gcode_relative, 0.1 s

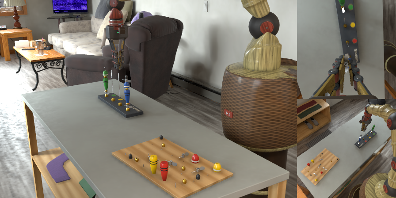R 603 -302 233, -1 1 -100, -100 0 1, 10. Base. Camera 1149 1339 628, -37 -88 -31, -92 39 -3

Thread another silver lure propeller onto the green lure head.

G91 G1 X0.5 Y-23.6 Z1.0 A0.0 B0.0 C1.6 S0.2
